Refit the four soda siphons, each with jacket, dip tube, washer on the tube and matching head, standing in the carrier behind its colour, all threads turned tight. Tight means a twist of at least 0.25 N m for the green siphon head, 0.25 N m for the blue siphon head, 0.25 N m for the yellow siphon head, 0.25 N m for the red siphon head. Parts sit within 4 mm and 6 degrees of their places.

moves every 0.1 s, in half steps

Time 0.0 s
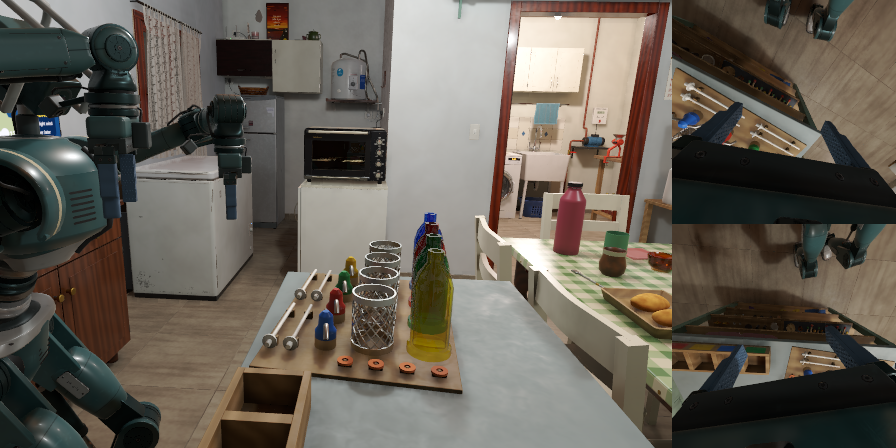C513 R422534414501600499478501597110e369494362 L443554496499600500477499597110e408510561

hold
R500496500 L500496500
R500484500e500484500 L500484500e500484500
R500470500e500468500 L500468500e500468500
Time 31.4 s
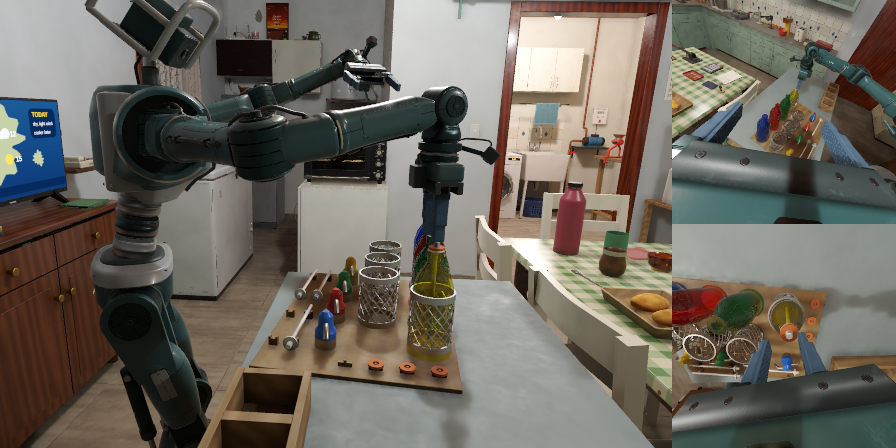C513 R542550439500600500514500401037e473511415 L527481569530538412405500468110e442491616

R447482576500462500500
R437492591500454500500
R433500598501450503500
R436504600501450503500
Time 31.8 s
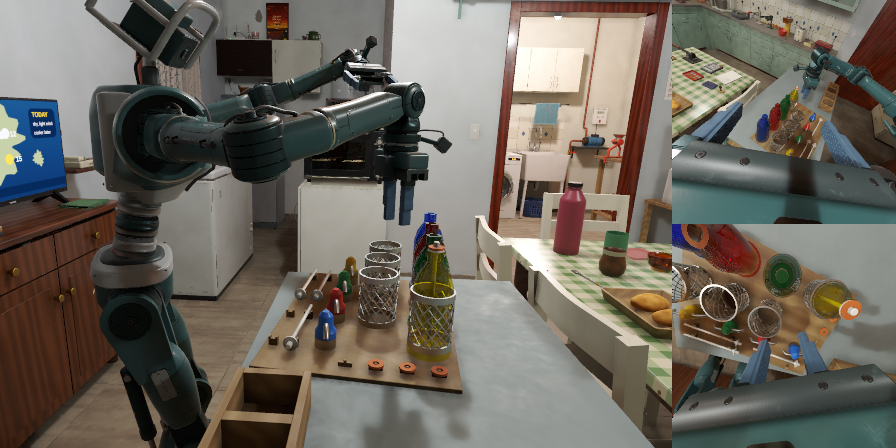C513 R528548460500600500549500413040e472512414 L527481569530537412405500468110e442491616

R444512599502450501500e516498513
R451522598502450501500
R460532599502450501500
R469544599502450501500
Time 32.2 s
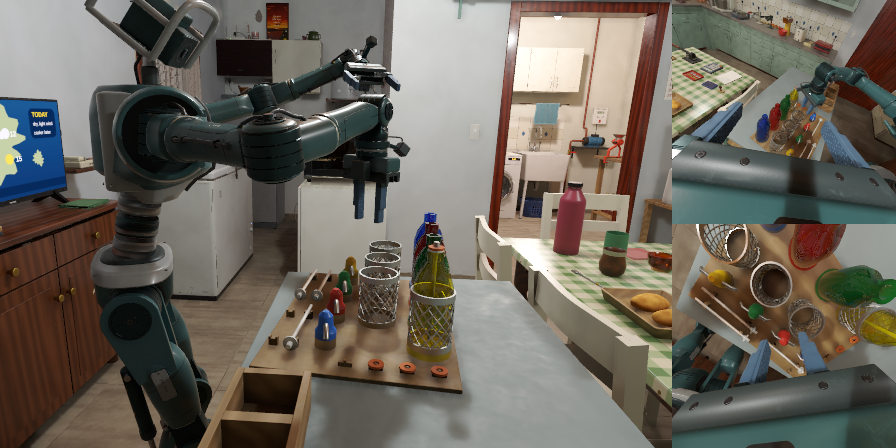C513 R517553482500600500578500438040e477513419 L527481569530538412405500468110e442491616

R476554598500450500500
R483564597500450500500
R488568596502450501500
R489568594502450501500
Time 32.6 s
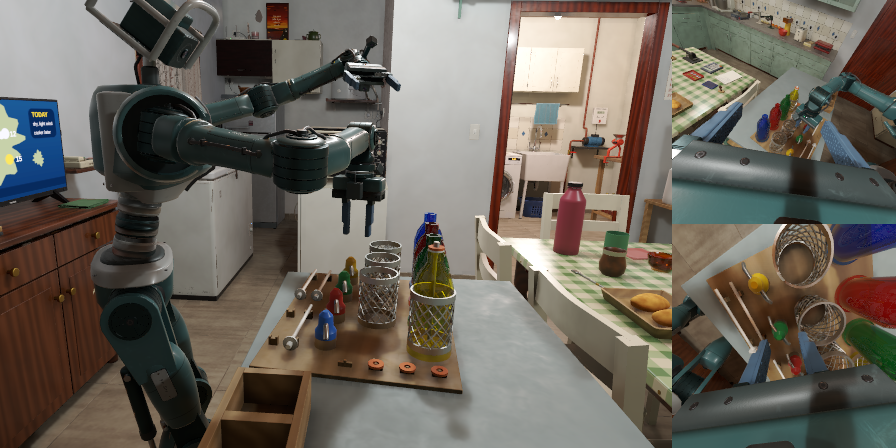C513 R513567503500600500596500472040e486519432 L527481569530538412405500468110e442491616

R490566592500452500500
R491562586500456500500
R492548568503466499500e519516555
R495532545503476499500
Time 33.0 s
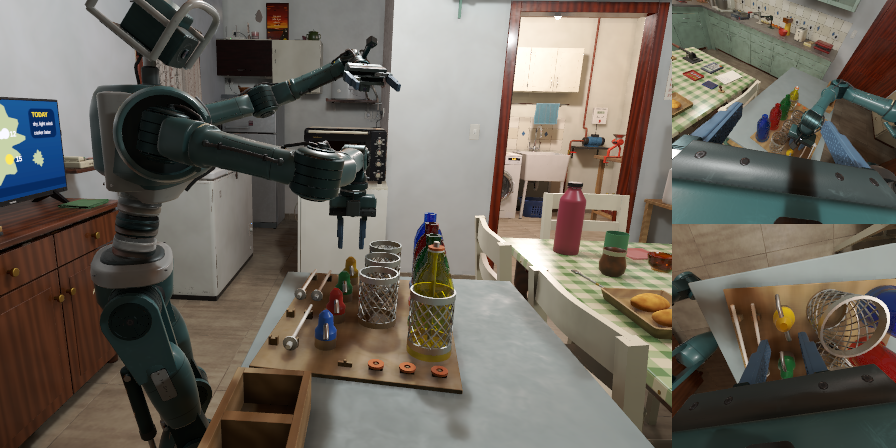C513 R511580520500600500600500501040e492524447 L528482569530538412405500468110e442491616

R499516524501488498500
R500506509500496500500
hold
hold
hold
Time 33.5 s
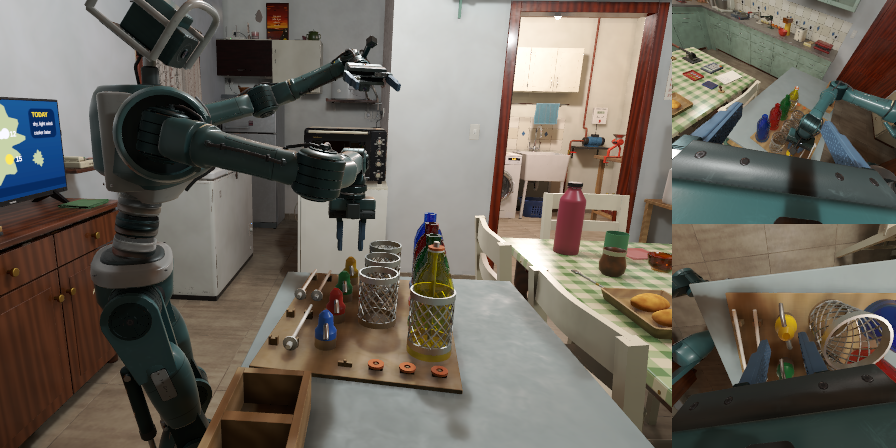C513 R511581522500600500600500505040e492525450 L527481569530537412405500468110e442491616

hold
R501514498
R503528499
R503540499
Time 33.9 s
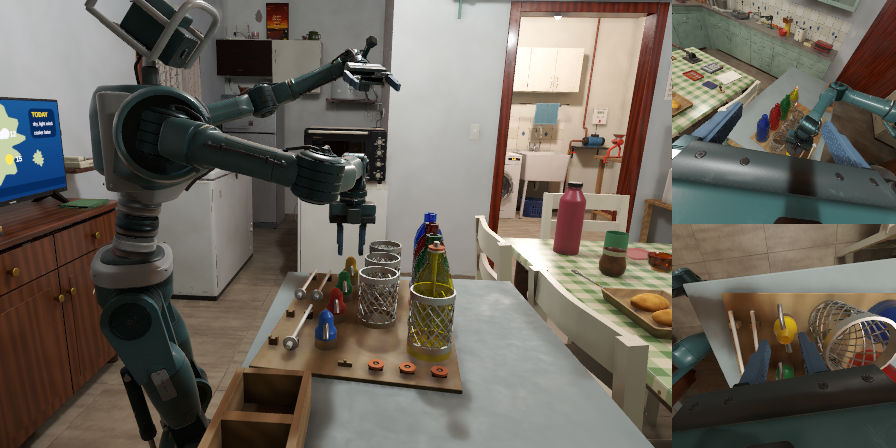C513 R511585522500600500600500505040e492526450 L527481569530538412405500468110e442491616

R504546500
R503538499
R500524500500500500476
R500510500
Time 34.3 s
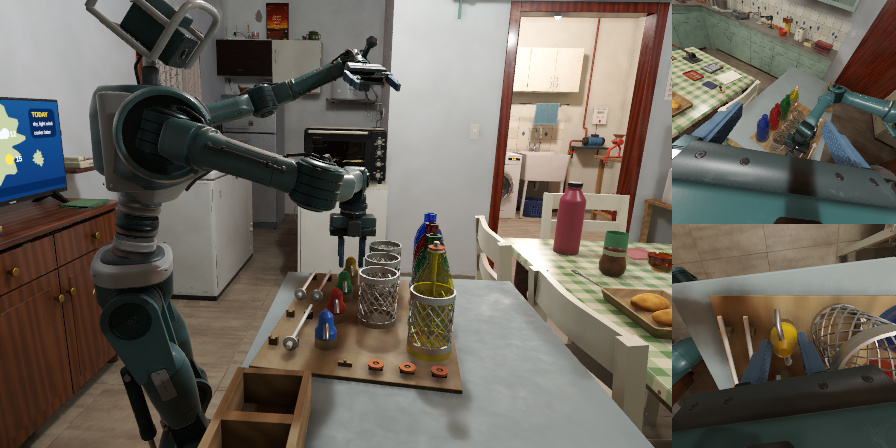C513 R512592522500600500600500505033e491530451 L527481569530538412405500468110e442491616

R500504500
hold
R501498498
R502480496501498498500
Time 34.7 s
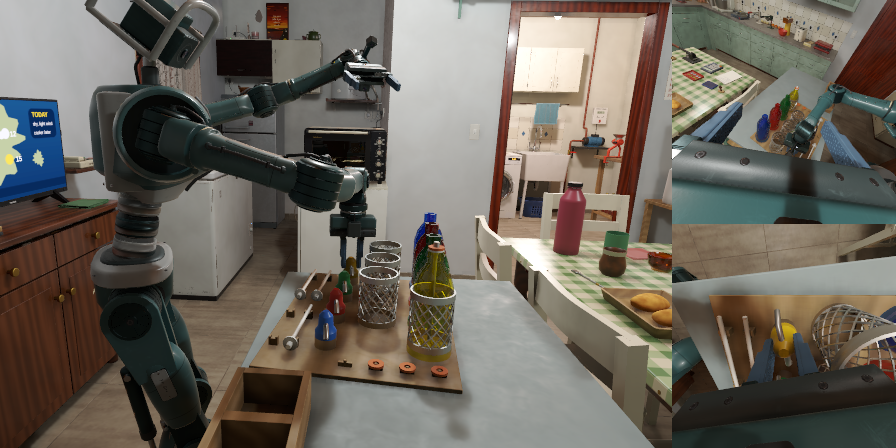C513 R512592522500600500600500505026e491530451 L527481569530537412405500468110e442491616

R500454491501496498500
R501428469500484500500
R502410445500470500500
R502404427500462500500
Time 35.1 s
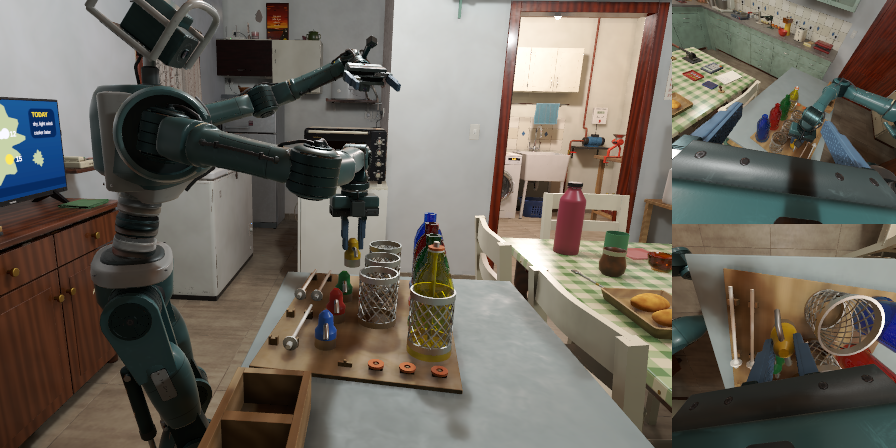C513 R512575513501600500598499521026e491523443 L527481569530537412405500468110e442491616

R501404420499460502500
R503404420499460502500
R504404419499458502500
R504408419500458500500
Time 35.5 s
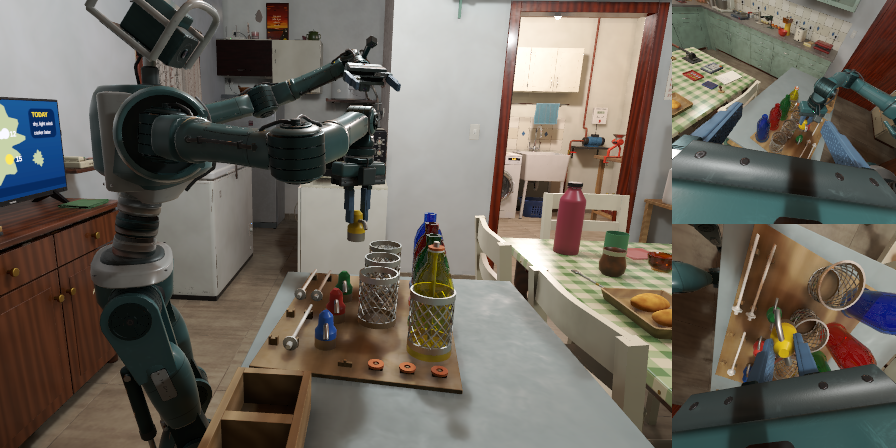C513 R513554495500600500587500550026e485514429 L527481569530537412405500468110e442491616

R506412415500458500500
R511426409499458502500
R519442404499458502500
R524460398500460500500
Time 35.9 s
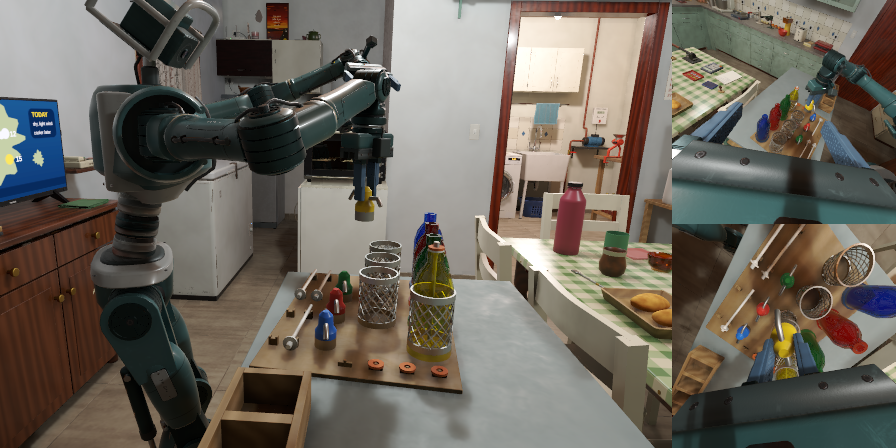C513 R516540475500600500566500575026e477509418 L527481569530537412405500468110e442491616

R530474391500458500500
R534488387500458500500
R541496386498458499500
R550502391498458499500
